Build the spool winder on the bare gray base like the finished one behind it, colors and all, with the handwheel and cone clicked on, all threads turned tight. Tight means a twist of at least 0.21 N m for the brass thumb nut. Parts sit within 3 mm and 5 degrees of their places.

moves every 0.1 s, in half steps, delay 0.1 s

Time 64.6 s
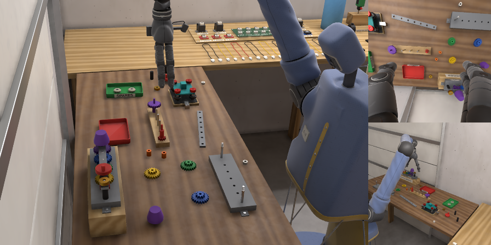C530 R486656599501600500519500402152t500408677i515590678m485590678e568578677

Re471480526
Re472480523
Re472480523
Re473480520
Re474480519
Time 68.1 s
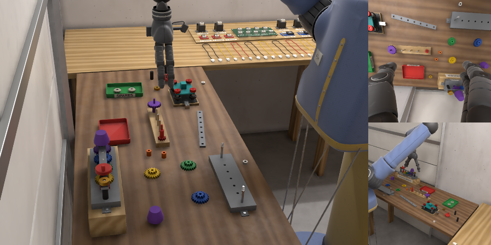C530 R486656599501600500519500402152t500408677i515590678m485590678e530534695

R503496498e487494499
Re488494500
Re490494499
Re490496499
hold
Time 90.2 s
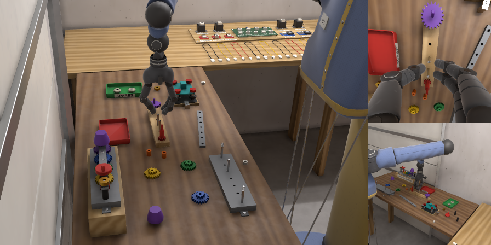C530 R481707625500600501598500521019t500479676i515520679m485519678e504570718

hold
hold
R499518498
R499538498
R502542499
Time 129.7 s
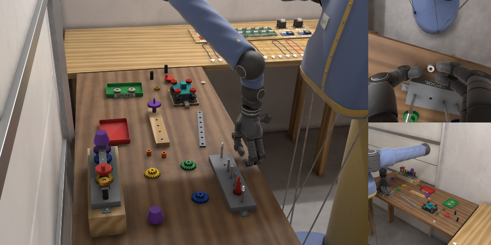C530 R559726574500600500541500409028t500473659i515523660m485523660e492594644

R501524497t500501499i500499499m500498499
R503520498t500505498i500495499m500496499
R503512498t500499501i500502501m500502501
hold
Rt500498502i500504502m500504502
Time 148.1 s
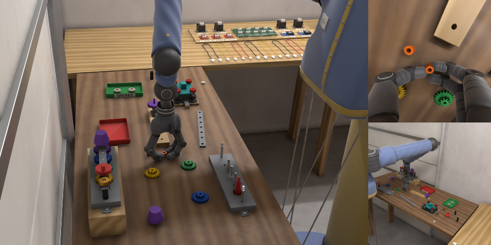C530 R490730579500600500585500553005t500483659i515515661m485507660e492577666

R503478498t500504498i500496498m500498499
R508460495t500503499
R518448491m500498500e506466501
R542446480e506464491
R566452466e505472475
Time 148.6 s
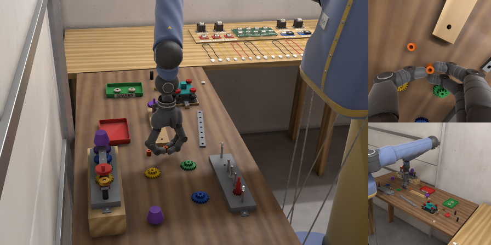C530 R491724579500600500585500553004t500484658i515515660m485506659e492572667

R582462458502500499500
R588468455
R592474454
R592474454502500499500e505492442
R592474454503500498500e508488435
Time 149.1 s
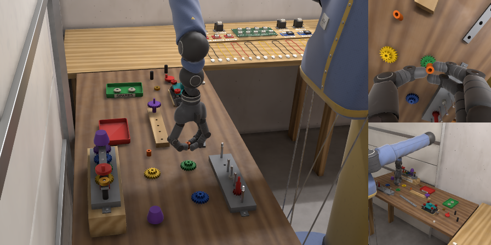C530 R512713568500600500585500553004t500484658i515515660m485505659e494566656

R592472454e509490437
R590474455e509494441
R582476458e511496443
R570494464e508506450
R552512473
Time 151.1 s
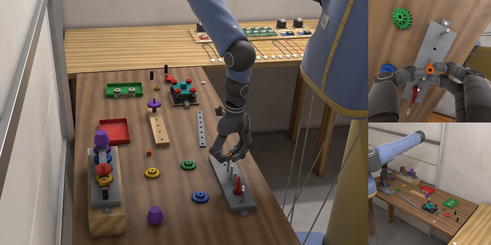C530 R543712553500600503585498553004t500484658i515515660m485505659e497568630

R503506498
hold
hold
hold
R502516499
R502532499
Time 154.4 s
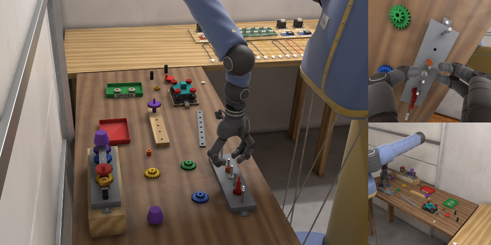C530 R543713553500600503585499552033t500471658i515527660m485527660e497569630

R407484501500512500500e491488552
R391514502500516500500e488516544
R384526502498518501500e487526539
R386528501498518501500e489526534
R384528502498518501500e490528528
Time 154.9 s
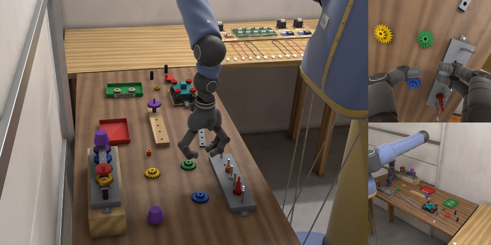C530 R518710553501600502591498542034t500471658i515527660m485527660e495567641

R388526501497518502500e491530523
R396524501498516504500
R407524504499514503500
R422522501499512503500
R442520499498510504500
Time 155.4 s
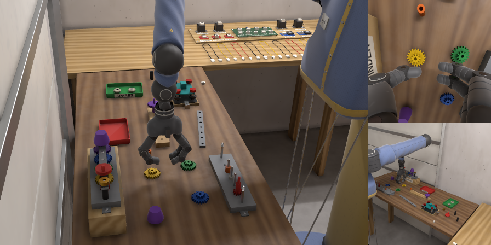C530 R488718554501600501596499527034t500471658i515527660m485527660e493574646

R468520499499506503500
R487520499
R499512498
hold
hold
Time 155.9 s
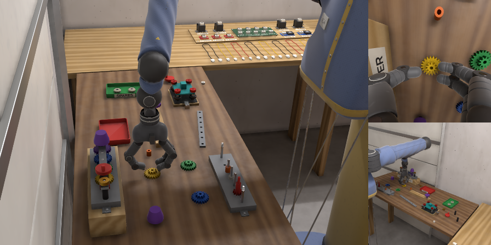C530 R479724554501600500597499522034t500471658i515527660m485527660e492579646

R504510499498496501500
R504522499500492500500
R504524499500494500500e500516488
R503516498
R502506499
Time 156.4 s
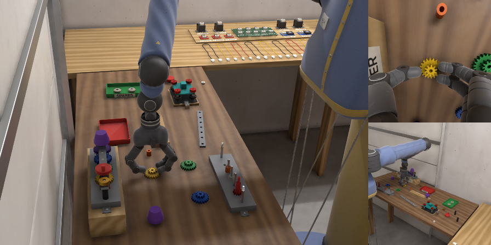C530 R479728554500600500597500526034t500471658i515527660m485527660e492581645

hold
hold
hold
R503500498501502502500t500506501i500497501m500497501
R503500498501506502500t500507501i500496501m500496501
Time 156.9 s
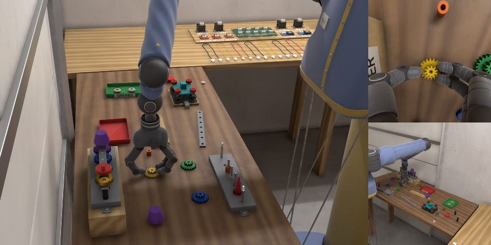C530 R479729555500600500597500526033t500471658i515527660m485526660e492582645

Rt500506500i500496500m500496500
R502500499500502500500i500495500m500495500
Rt500498500i500495500m500495500
Rt500497500
Ri500501500m500496500
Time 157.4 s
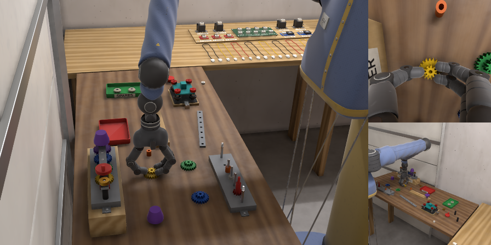C530 R479729554500600500597500523021t500476658i515520660m485520660e492582645

Rm500496500
Rm500496500
Rt500501500i500500501m500501500
Rt500509497i500494498m500496498
Rt500516493i500488495m500491495
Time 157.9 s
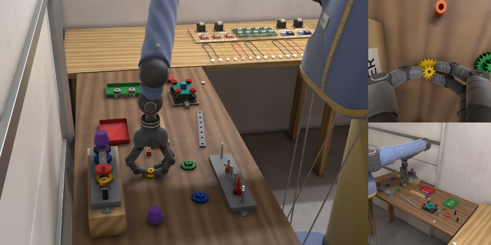C530 R479729554500600500597500523022t500475658i515521660m485517660e492582645

Rt500519490i500485493m500486493
Ri500488494m500485493
Rt500518491i500487494m500484492
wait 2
R503490498m500483491
R503478498
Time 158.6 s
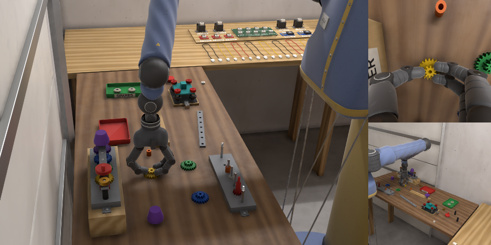C530 R479729554500600500597500523016t500479658i515518659m485517660e492582645

R506462498
R516448495
R542444487
R571450480e507468488
R588462474
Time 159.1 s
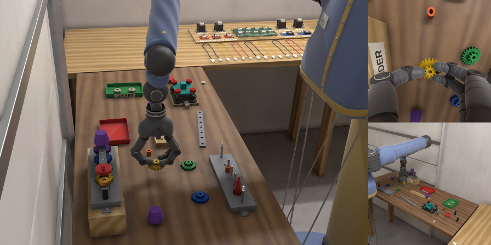C530 R483719553500600500597500523016t500479658i515517659m485517660e493575647

R596472471
R597476470499502498500
R597476470e506492470
R598476472502502499500
R598474472
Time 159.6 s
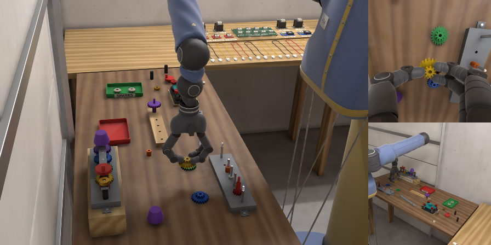C530 R508711546500600499597501522016t500479658i515517659m485517660e495570640

R598476472
R597476470e510496457
R596478471e513494454
R591482474499502498500e514496455
R572500479
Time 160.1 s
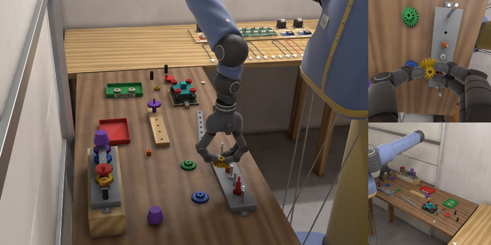C530 R537704538500600499598501521016t500479658i515517659m485517660e498568628

R551518483
R526526492
R511526498
R504514499
hold
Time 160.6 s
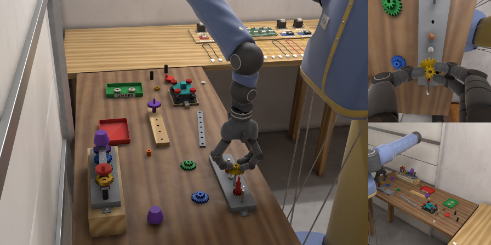C530 R546709536500600499598500521016t500479658i515517659m485517660e499572620

R502498499
hold
hold
hold
R502498499499500503500
R502500499
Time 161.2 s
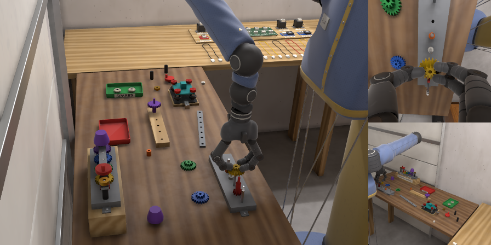C530 R546709536500600499598500521016t500479658i515517659m485517660e499572620

R502504499499502503500
R502506499t500517490i500487494m500482490
R502506499
R502504499
R503504501
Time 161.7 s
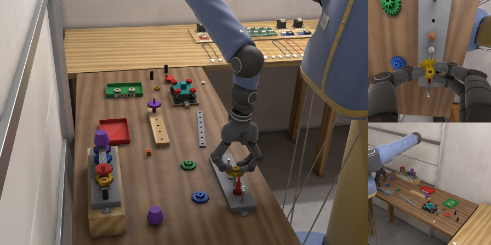C530 R546711536499600499598502520016t500479658i515517659m485517660e499573619

R504506499
hold
R502500499
hold
hold
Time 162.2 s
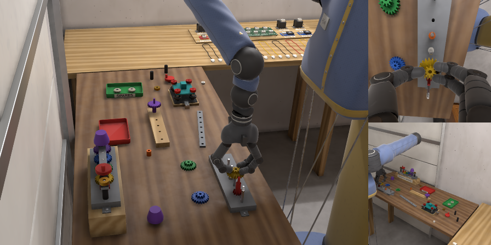C530 R546712536499600499598502520016t500479658i515517660m485517660e499574619

hold
R502512499
R503526498
R503534498
R502532499
R502526499
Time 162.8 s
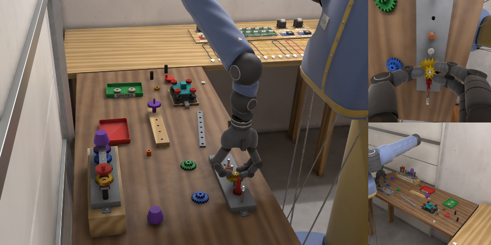C530 R546717536499600499598502520016t500479658i515517660m485517660e499578618

R502520499
R503514498e499508498
R504512499
hold
hold
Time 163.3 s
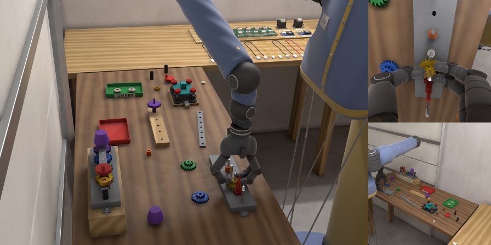C530 R546723536499600499598502520016t500479658i515517660m485517660e499582617

R502498499
hold
Rt500513493i500491496m500486492
Rt500505498i500497499m500495498
Rt500499500i500501500m500501500
Rt500498500i500502500m500502500
Rt500496500i500503500m500504500
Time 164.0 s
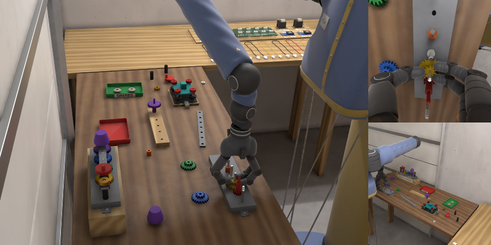C530 R546723536499600499598502520017t500478659i515518660m485517660e499582617

Rt500496500i500504500m500504500
Rt500491500i500509500m500510500
Rt500495500m500508500
hold
hold
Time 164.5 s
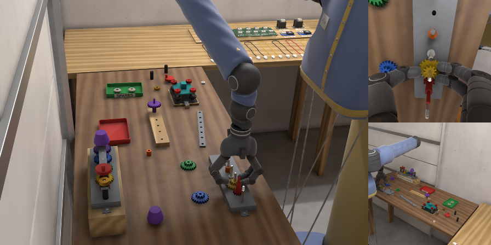C530 R546723536499600499598502520034t500470659i515526660m485526660e499582617

hold
hold
R502496499
R502482499
R502464499
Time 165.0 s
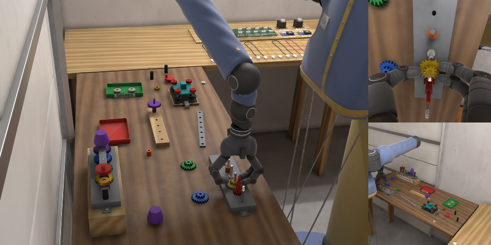C530 R546723536499600499598502520036t500470659i515528660m485528660e499582617

R500438500
R492424505
R461438525e492450553
R429464549502502499500e486464574
R409492562
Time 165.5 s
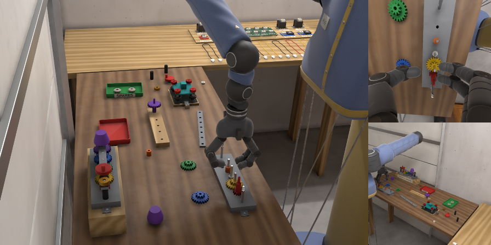C530 R540708540498600498598502520036t500470659i515528660m485528660e498571624

R401510565502502499500
R400520566500504500500
R401522565500504500500e485512584
R403522563e490508576
R401522565501502502500e493512569
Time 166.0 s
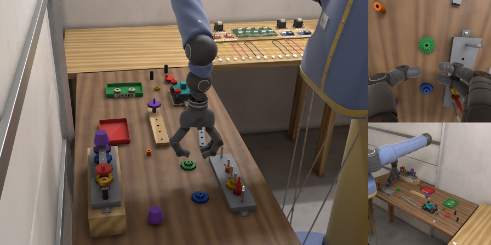C530 R512712557500600499598500517036t500470659i515528660m485528660e493571648

R401522565501504502500e494512568
R401522565500504500500e497510564
R408520560e498512552
R418518554501502502500e498516544
R433516544e498518530
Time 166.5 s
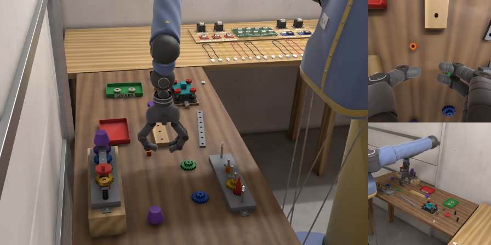C530 R486718575500600499599500515036t500470659i515528660m485528660e492573666

R450516533501502502500e498516523
R472518519e498514508
R488522508e497520499
R500514500
hold
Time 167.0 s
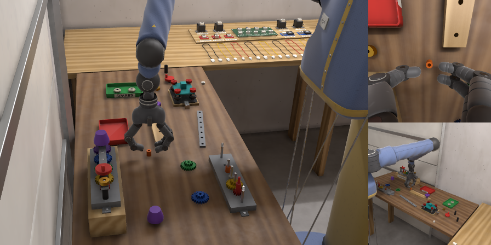C530 R475724581500600500599500514036t500470659i515528660m485528660e492576671

hold
R502496499
hold
hold
R502512499t500505500i500496500m500495500
R503526501t500506500i500495500
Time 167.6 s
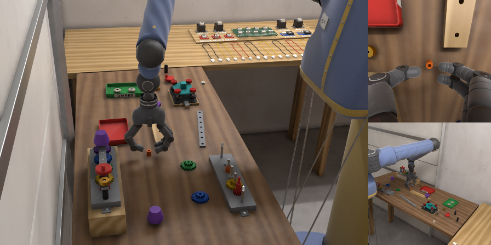C530 R475724581500600500599500514036t500470659i515528660m485528660e492577671

R503526501i500495500m500495500
R502518499t500503500i500495500m500495500
R503508498t500502500i500495500m500495500
Rt500502500i500495500m500495500
Rt500503500i500495500m500495500
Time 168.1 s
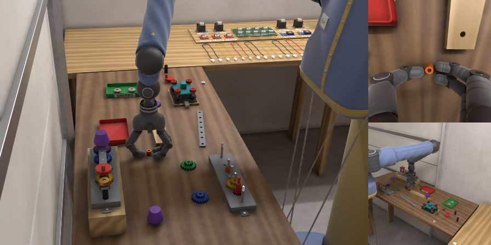C530 R475730581500600500599500514022t500476659i515521660m485520660e491581670

Rt500504500i500495500m500495500
Rt500504500i500495500m500495500
Rt500504500i500495500m500495500
Rt500504500i500495500m500495500
Rt500499500i500500499m500495500
